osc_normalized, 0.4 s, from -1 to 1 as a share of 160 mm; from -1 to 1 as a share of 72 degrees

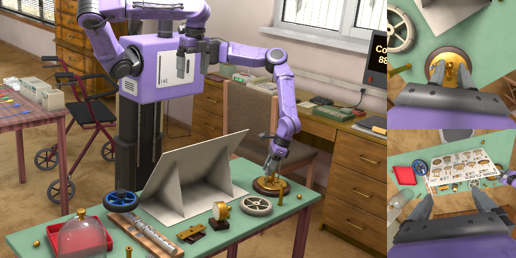R 396 -151 508, 0 0 -100, 0 100 0, 94. L 493 207 82, -20 -23 -95, -75 66 0, 33. Base. Camera 1534 -1185 884, -69 64 -35, 66 75 6

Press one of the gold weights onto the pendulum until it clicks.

[0.000, 0.000, 0.000, 0.000, 0.000, 0.000, -1.00, 0.138, 0.051, 0.430, 0.129, -0.116, -0.021, 0.30, 0.000, 0.000, 0.000]
